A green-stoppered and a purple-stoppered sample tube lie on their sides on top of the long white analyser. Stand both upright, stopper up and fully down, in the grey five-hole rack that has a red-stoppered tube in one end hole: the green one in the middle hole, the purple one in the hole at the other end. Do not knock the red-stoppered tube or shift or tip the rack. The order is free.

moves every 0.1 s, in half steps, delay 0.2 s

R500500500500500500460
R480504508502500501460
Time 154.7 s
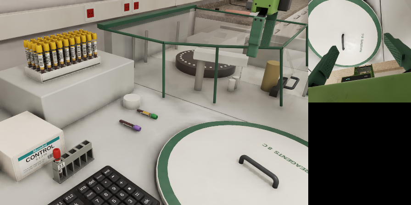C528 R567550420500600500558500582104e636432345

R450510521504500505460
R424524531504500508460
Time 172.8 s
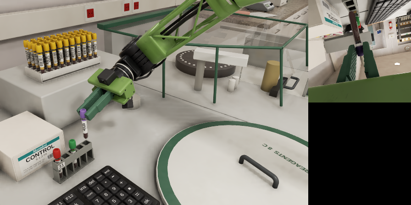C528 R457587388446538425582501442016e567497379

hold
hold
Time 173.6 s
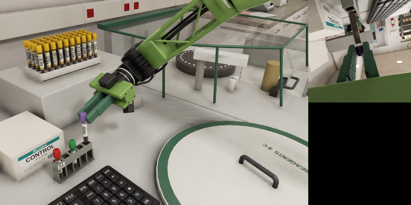C528 R457590388445537425581500441016e567498380

R500542500
R500544500
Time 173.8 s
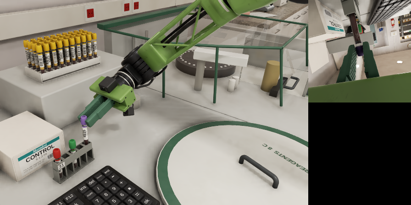C528 R457592388445537425581500441016e566499380

R500540500
R500528500
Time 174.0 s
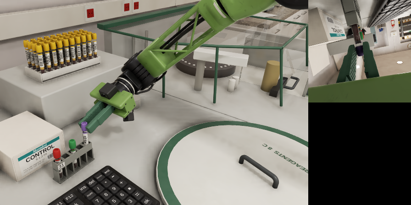C528 R457597388445537425581500441016e565502381

R502518501
R502508501
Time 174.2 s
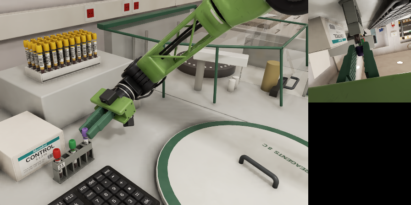C528 R457601388445537425581500441016e564504382

R500502500
hold
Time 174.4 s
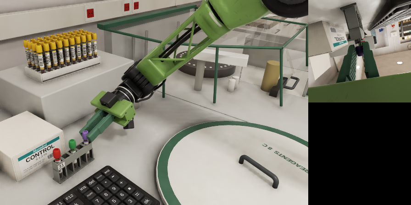C528 R457603388445537425581500441016e563505382

hold
hold
